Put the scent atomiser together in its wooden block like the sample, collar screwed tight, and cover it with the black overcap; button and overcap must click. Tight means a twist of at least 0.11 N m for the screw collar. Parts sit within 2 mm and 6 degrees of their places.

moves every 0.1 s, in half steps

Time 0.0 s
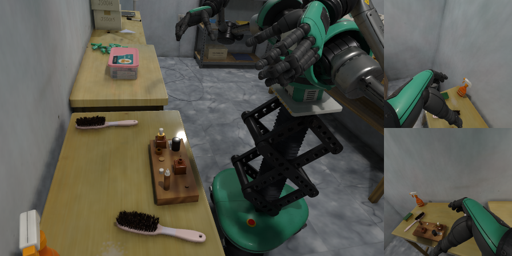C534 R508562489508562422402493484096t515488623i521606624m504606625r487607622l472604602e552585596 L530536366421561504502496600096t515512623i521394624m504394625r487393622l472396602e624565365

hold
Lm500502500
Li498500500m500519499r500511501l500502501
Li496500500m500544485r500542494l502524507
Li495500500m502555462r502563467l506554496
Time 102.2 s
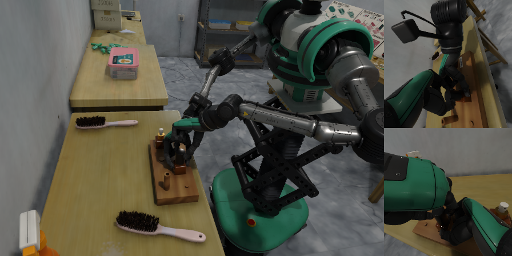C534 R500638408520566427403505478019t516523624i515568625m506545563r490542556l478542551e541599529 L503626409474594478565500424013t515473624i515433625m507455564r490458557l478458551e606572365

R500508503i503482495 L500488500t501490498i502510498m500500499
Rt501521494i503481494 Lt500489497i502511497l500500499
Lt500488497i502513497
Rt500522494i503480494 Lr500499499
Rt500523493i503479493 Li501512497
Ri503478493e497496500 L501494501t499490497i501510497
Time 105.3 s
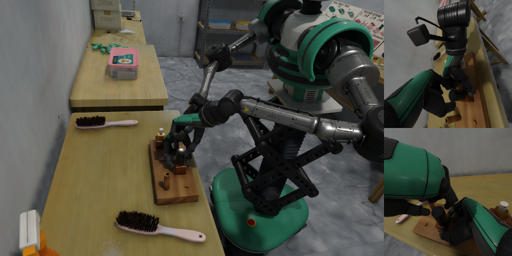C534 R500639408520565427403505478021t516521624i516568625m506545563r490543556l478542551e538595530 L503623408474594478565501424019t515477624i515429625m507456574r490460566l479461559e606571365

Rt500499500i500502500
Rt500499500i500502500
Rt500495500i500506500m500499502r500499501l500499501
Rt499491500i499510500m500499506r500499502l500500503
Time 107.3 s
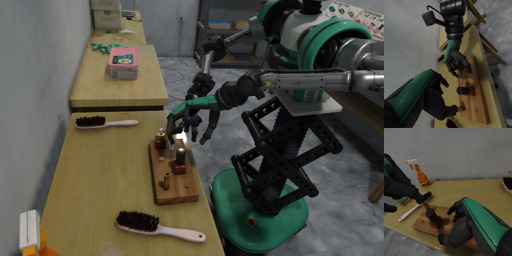C534 R503625424520566428403506478035t515512624i515581625m506544574r490540566l479539560e533591548 L512607406474594478565500424033t515486624i515421625m507456574r490460566l479461559e612536365

R507434569
R507432572
R507434567
R505450551
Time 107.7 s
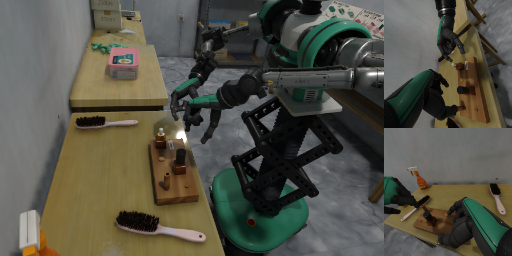C534 R504611439520566428402505478035t515512624i515581625m506544574r490540566l479539560e532584563 L512607406474594478565500424033t515486624i515421625m507456574r490460566l479461559e613536365

R504468533
R501484516 L501500499
hold
hold
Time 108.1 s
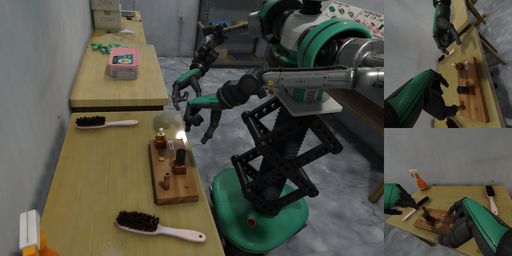C534 R505607443520566428403506478035t515512624i515581625m506544574r490540566l479539560e532582568 L512607406474594478565500424033t515486624i515421625m507456574r490460566l479461559e613535365

hold
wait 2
L503498503
hold
R501500501
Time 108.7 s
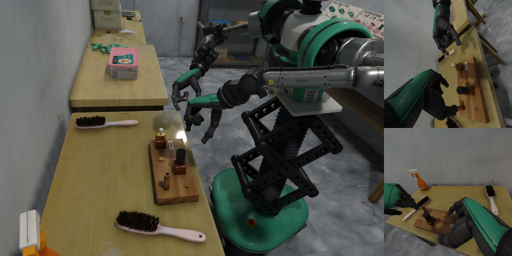C534 R505607443520566428403506478035t515512624i515581625m506544574r490540566l479539560e532582568 L512607406474594478565500424033t515486624i515421625m507456574r490460566l479461559e613535366

hold
hold
hold
hold
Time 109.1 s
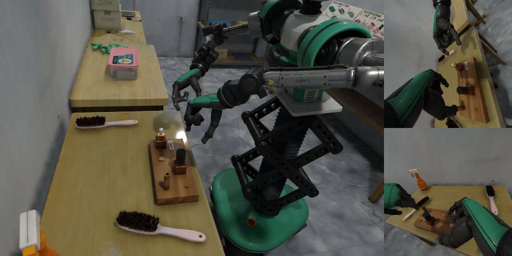C534 R505607443520566428403506478035t515512624i515581625m506544574r490540566l479539560e532582568 L512607406474594478565500424033t515486624i515421625m507456574r490460566l479461559e613535366

hold
hold
hold
hold
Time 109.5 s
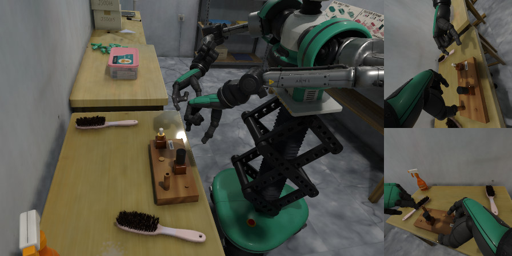C534 R505607443520566428403506478035t515512624i515581625m506544574r490540566l479539560e532582568 L512607406474594478565500424033t515486624i515421625m507456574r490460566l479461559e613535366

done
